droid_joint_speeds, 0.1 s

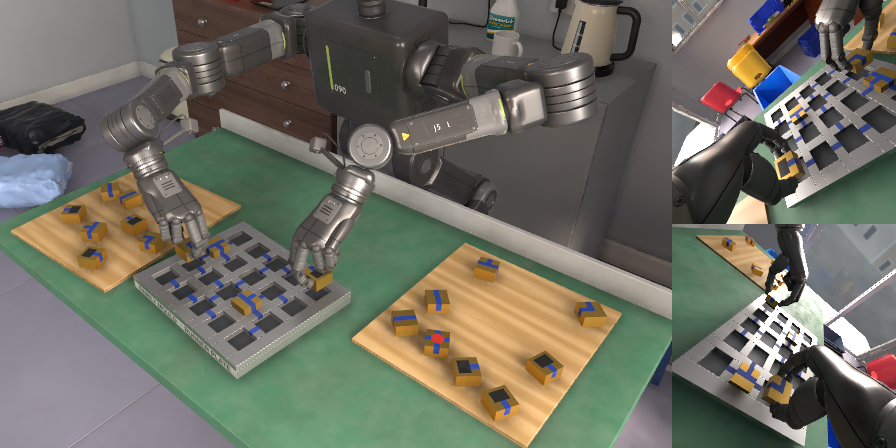R joints 99 -4 -84 33 115 -70 -57, 627 91 69, 0 0 -100, 3 100 0, 31, tips 15 23 124, 24 69 126, 7 69 126, -10 43 56, -22 42 51. L joints -41 117 44 115 69 -49 58, 525 306 70, 0 0 -100, -100 2 0, 30, tips 15 -24 124, 24 -69 125, 7 -70 125, -10 -43 56, -22 -42 51. Torso joints 184. Base. Camera 1071 874 704, -59 -57 -57, -69 72 0

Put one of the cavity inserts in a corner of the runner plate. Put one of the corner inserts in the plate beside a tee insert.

[0.00, 0.00, 0.00, 0.00, 0.00, 0.00, 0.00, 0.83, 0.000, 0.000, 0.000, 0.000, 0.000, 0.000, 0.000, 0.000, 0.000, 0.000, 0.000, 0.000, 0.000, 0.000, 0.000, 0.00, 0.00, 0.00, 0.00, 0.00, 0.00, 0.00, 0.84, 0.000, 0.000, 0.000, 0.000, 0.000, 0.000, 0.000, 0.000, 0.000, 0.000, 0.000, 0.000, 0.000, 0.000, 0.000, 0.000, 0.000, 0.000, 0.00]
